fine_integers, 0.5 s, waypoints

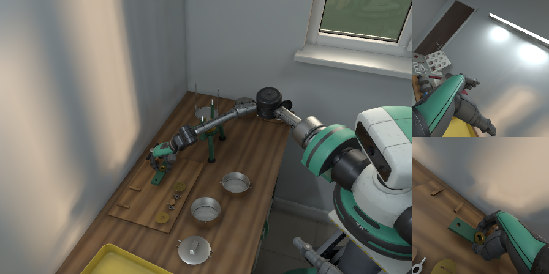R 481 -636 71, 1 -3 -100, 65 -76 3, 26, tips 15 26 124, 23 67 125, 5 67 125, -10 41 58, -21 40 52. L 570 101 539, 29 -96 -4, -95 -28 -15, 96, tips 15 12 123, 21 -106 124, 4 -106 125, -13 -107 122, -28 -104 102. Base. Camera 833 303 1068, -39 -66 -64, -86 51 0
48136,-63576,7150,29140,10826,18,2614,1513,2577,12433,2341,6682,12546,543,6700,12481,-950,4086,5750,-2127,3993,5224,57047,10139,53877,13974,-12123,14994,9600,1506,1196,12310,2111,-10563,12425,397,-10617,12530,-1256,-10691,12154,-2814,-10437,10222,0,0,0

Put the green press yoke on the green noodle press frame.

38968,-67453,19974,26459,10519,857,1148,1829,5689,11277,2173,5110,12110,516,5331,11926,-1050,4180,5665,-2145,4133,5078,56893,10272,53922,13962,-12119,15009,9600,1504,1196,12310,2112,-10562,12425,397,-10616,12531,-1257,-10692,12153,-2814,-10436,10223,5,11,2
